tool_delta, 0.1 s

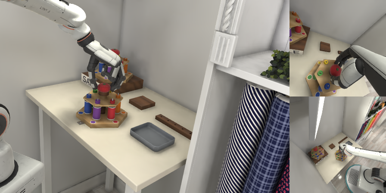R -110 444 1061, -1 100 1, 98 0 22, 48, tips 22 30 177, 34 99 178, 9 99 178, -14 60 79, -31 60 72. Camera 587, 5 41 91, 99 -12 0

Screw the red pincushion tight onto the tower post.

R500500501500499549485t501516497i499492498m500490497r500500500l501500500
